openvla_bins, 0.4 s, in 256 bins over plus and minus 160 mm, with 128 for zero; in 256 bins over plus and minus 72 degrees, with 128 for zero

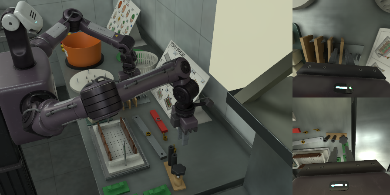R 130 148 1125, 2 81 58, 35 54 -76, 24. L -86 -38 1713, 2 82 58, 94 -21 27, 24. Base. Camera 1008, -2 -81 -58

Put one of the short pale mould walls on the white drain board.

128 128 128 128 128 128 55 128 128 128 128 128 128 0 128 128 128
